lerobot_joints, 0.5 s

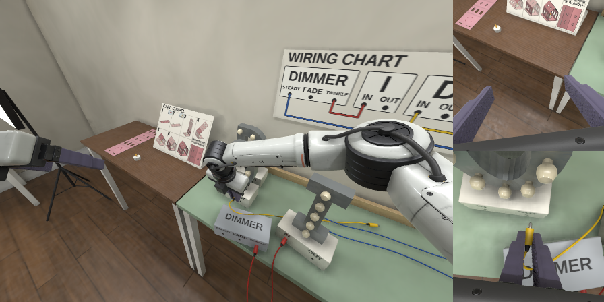R joints 96 -1 -114 71 -96 76 107, 559 -16 113, 29 -21 -93, -54 -84 2, 12. L joints 22 79 11 134 -106 93 45, 441 380 349, 67 6 -74, 9 -100 0, 111. Torso joints 401. Base. Head 2 34. Camera 158 3 589, 83 3 -56, 3 -100 0
{"right_j1.pos": 96.5, "right_j2.pos": -0.9, "right_j3.pos": -113.7, "right_j4.pos": 70.9, "right_j5.pos": -96.5, "right_j6.pos": 75.9, "right_j7.pos": 106.5, "right_grip.pos": 9, "left_j1.pos": 22.0, "left_j2.pos": 79.1, "left_j3.pos": 11.1, "left_j4.pos": 133.9, "left_j5.pos": -106.5, "left_j6.pos": 92.7, "left_j7.pos": 44.6, "left_grip.pos": 87, "t1.pos": 401.3, "forward.pos": 0.0, "left.pos": 0.0, "turn_left.pos": 0.0, "pan.pos": 2.0, "tilt.pos": 34.1}

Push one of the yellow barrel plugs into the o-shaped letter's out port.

{"right_j1.pos": 95.2, "right_j2.pos": -2.5, "right_j3.pos": -116.7, "right_j4.pos": 71.4, "right_j5.pos": -100.8, "right_j6.pos": 73.2, "right_j7.pos": 110.4, "right_grip.pos": 0, "left_j1.pos": 22.4, "left_j2.pos": 79.4, "left_j3.pos": 10.7, "left_j4.pos": 133.8, "left_j5.pos": -106.2, "left_j6.pos": 92.5, "left_j7.pos": 44.7, "left_grip.pos": 87, "t1.pos": 400.3, "forward.pos": 0.0, "left.pos": 0.0, "turn_left.pos": 0.0, "pan.pos": 1.9, "tilt.pos": 34.1}
